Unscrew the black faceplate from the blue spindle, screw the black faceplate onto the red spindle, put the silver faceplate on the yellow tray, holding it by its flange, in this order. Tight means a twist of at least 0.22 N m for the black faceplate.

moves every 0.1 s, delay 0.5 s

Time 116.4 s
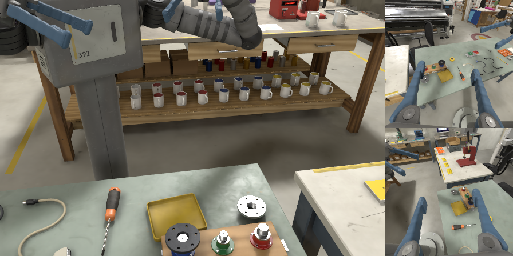C532 R444543412589544495500490401124e329570388 L500544453480541411404509526124e554583543

hold
L500504495
L499511486502499500500
L498521473503497500500
L497531460505496501500
L496538451506495501500
L495542447506495501500
L495543445506495500500
L495544445506494500500e489515460
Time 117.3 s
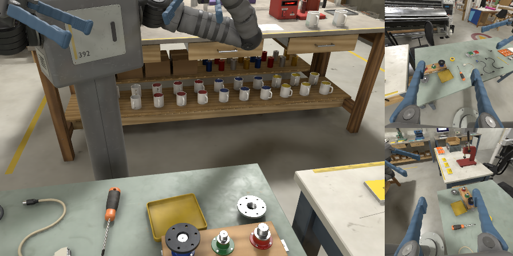C532 R444543412589545495500490401124e329570388 L500546450480542411404509526124e554583543

L495545445506494500500
L495545445506494500500
L496545445506494500500
L496545445506494501500
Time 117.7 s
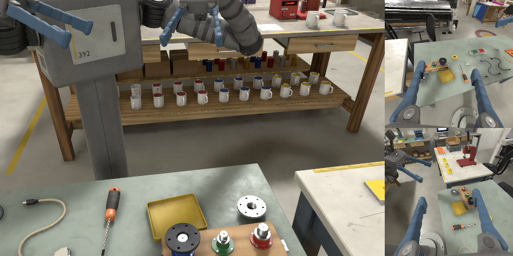C532 R444543412589545495500490401124e329570388 L499558435484547413403506521124e553585534

L496546445506494501500e486505466
L495546445506494501500e489496468
L496546446506494500500e491491469
L496547446506495500500e490489468
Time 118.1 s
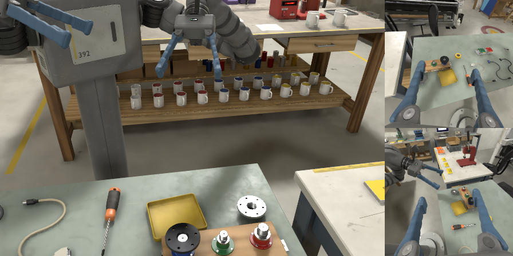C532 R444543412589545495500490401124e329570388 L498572418489553416401504516124e550590522

L497547447506495500500e489487467
L497548447506495500500e486487466
L498548448506494501500e484487465
L498549449506494501500e480492464
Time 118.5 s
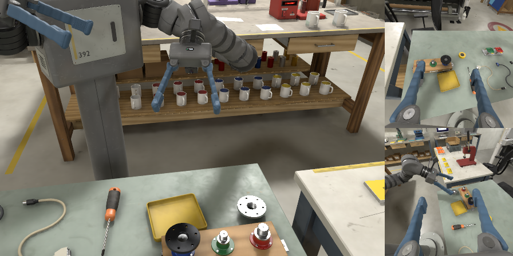C532 R444543412589545495500490401124e329570388 L497586401493559419401502510124e545592511

L498550450506494501500e477492463
L498551452506495500500e475491463
L499545459505495500500e477491468
L500534470504496500500
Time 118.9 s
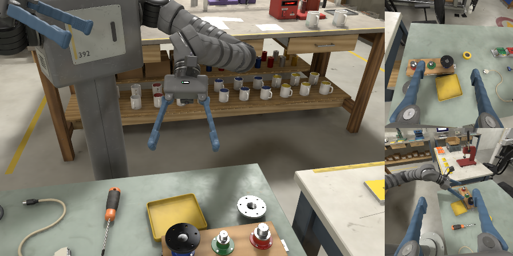C532 R444543412589545495500490401124e329570388 L496601384497565424400501505124e542588500

L501522481
L501513489
L500508495
hold
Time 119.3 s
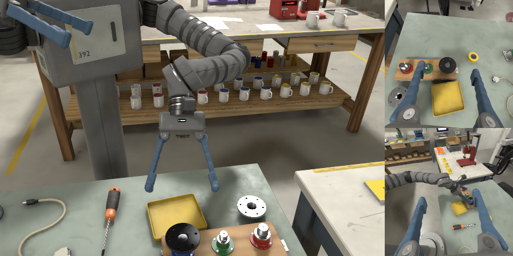C532 R444543412589545495500490401124e329570388 L496617368501570428400500499124e535585489

hold
hold
L500501498500500500474
L500507491
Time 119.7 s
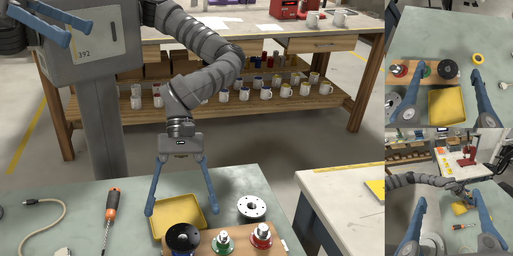C532 R444543412589545495500490401124e329570388 L496624362503572431400500496124e530584482

L500516483
L500528481
L501536483
L501534490
L501526495
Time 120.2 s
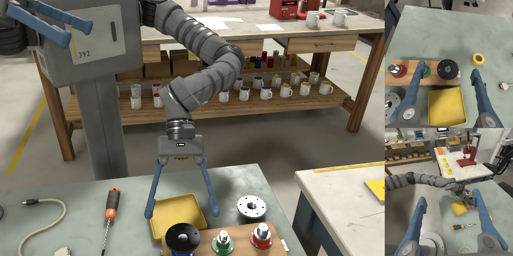C532 R444543412589544495500490401124e329570388 L496625361503572430400500496124e530585482

L500516498
L500510499
hold
hold
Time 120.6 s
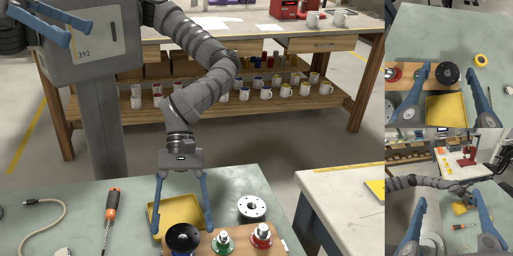C532 R444543412589545495500490401124e329570388 L496632356503572431400500496098e525588479

hold
hold
L500500500500500500468
hold
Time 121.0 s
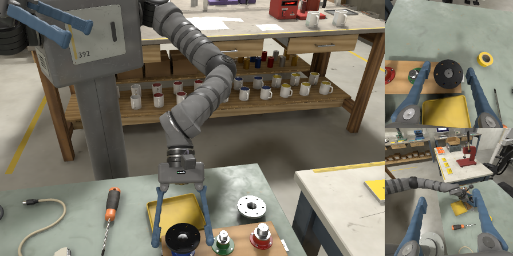C532 R444543412589545495500490401124e329570388 L496638355503572430400500496098e523591479

hold
hold
hold
hold
L500500500500499501500
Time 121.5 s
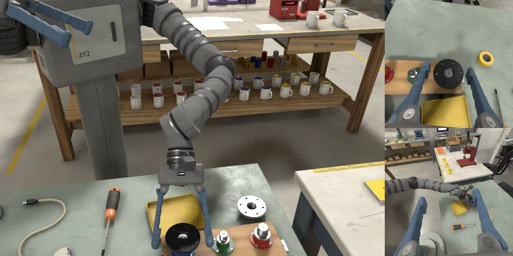C532 R444543412589544495500490401124e329570388 L496639355503572430400500496098e523592479

L501499500500492501493e499492495
L501500501500484501504e497483489
L502500501500477501500e493475483
L502500501500474500500e488473479
L502500501501473500500e483470475
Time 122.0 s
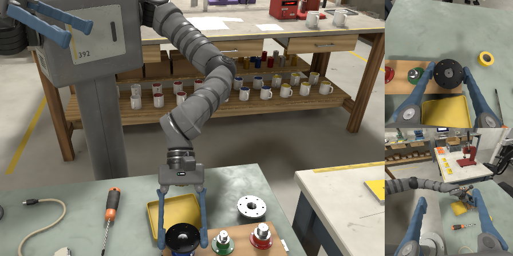C532 R444543412589544495500490401124e329570388 L496639355503572430400500496072e523592479

L502500501500472500500e478468473
L502500501500472500500e474469473
L502499502500474500500e471472474
L501499501500481500500e477480481
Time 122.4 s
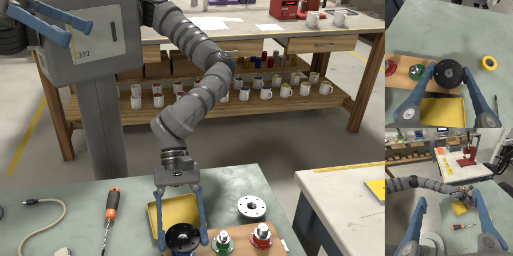C532 R444543412589545495500490401124e329570388 L497639355513572432402500481072e522588476

hold
hold
hold
hold
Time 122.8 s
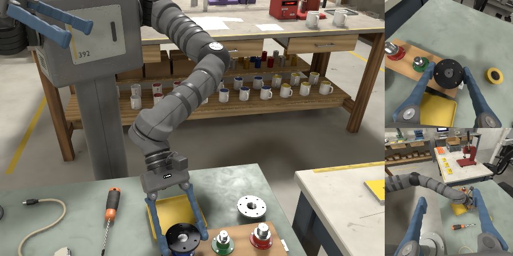C532 R444543412589545495500490401124e329570388 L498639355532572438412500453072e517579469

hold
L499499500500500500516
hold
hold
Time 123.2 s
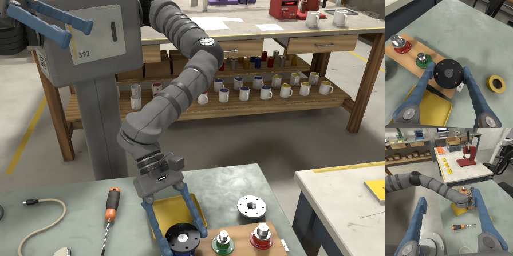C532 R444543412589545495500490401124e329570388 L498639355540572443418500443072e511574464

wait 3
L501495500501502499500
L500486500502508497500e508481501
L501476500503513494500e513469503
L503470501503516493500e516460505
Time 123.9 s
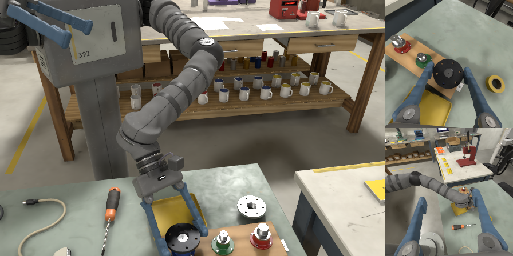C532 R444543412589544495500490401124e329570388 L498639355540572443418500443088e511574464

L507474503504517493500e518461507
L511483505504518493500e519466510
L512496506504515494500e516477510
L509506505
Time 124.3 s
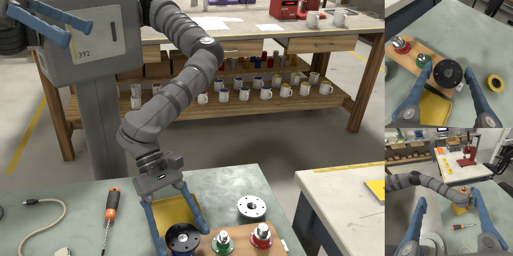C532 R444543412589544495500490401124e329570388 L498637355539572443417501445088e512572464

L504510503
L501507501
L500504500500501500500
hold
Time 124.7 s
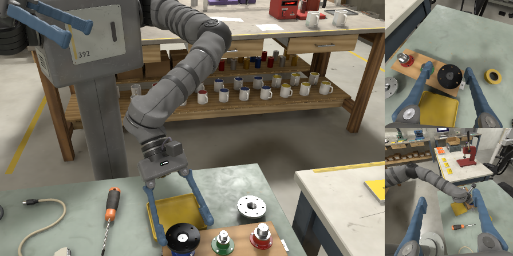C532 R444543412589544495500490401124e329570388 L499629356534571438409510461088e517560466

hold
hold
L505503494
L510504487
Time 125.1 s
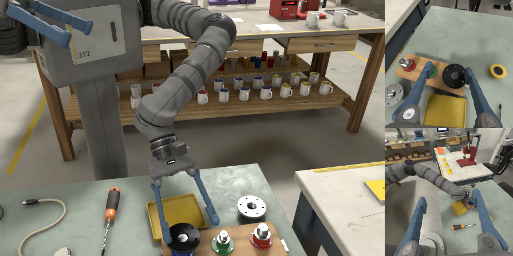C532 R444543412589544495500490401124e329570388 L501630357531571437406514469088e519558467

L521503484
L531504486
L537503497
L538503510
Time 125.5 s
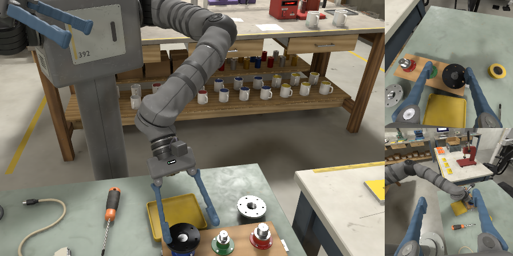C532 R444543412589544495500490401124e329570388 L501631357531571437406513469088e520558468

L530503524
L518503534
L501503537
L486503534
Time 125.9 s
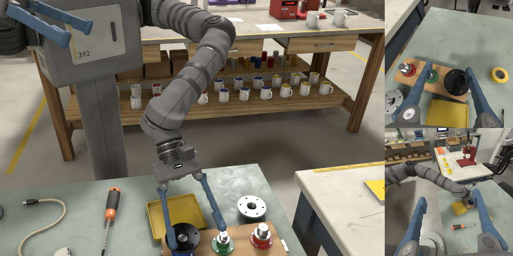C532 R444543412589544495500490401124e329570388 L506630353530571437406513470089e519560467

L473503523
L465503511e489493490
L464503494
L469503480
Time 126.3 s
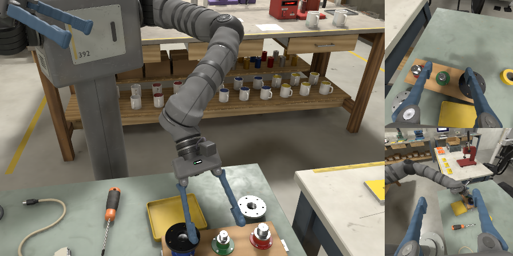C532 R444543412589544495500490401124e329570388 L515630358530571436406512469089e526559473

L482503469
L496503464
L513503468
L526503475
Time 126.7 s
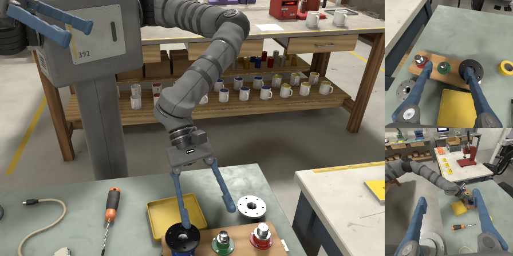C532 R444543412589544495500490401124e329570388 L509630366531571436406513469088e529557476

L535503489
L538503503
L533503519
L523503530
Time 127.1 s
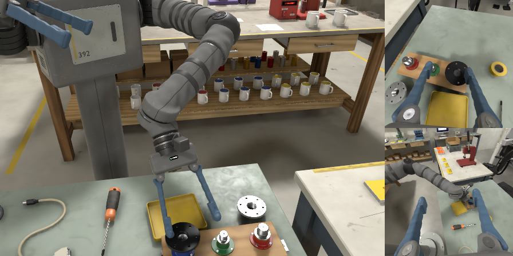C532 R444543412589545495500490401124e329570388 L502630358530571437406513469088e521558469

L507503536
L492503536
L477503527e504489504
L467503516
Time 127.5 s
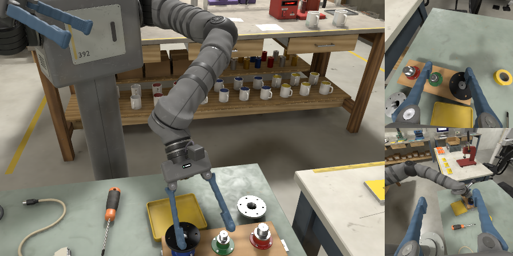C532 R444543412589544495500490401124e329570389 L510630353529571436405512470089e522560469

L464503499
L466503485
L477503472
L491503465
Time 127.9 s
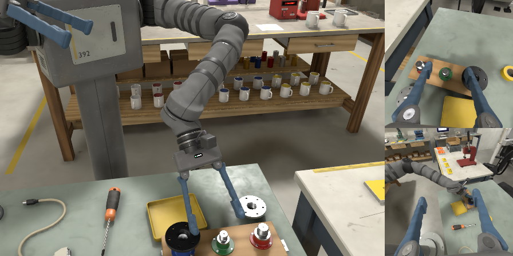C532 R444543412589544495500490401124e329570388 L515630363530570436406512469088e530559476

L508503466
L522503471
L533503484
L538503498
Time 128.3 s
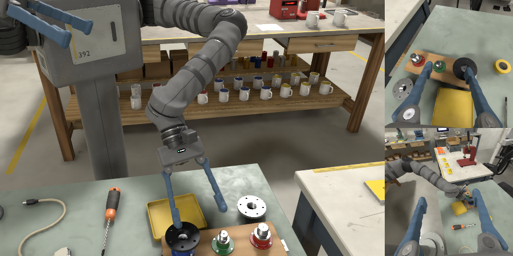C532 R444543412589544495500490401124e329570388 L505629365531571436406513469088e527556473

L535503514
L528503527
L512503535
L497503537
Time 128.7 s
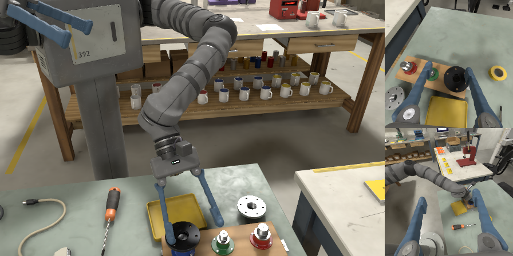C532 R444543412589545495500490401124e329570388 L504629354530572437406513470088e520559468

L481503531e508488507
L470503521
L465503505
L465503490
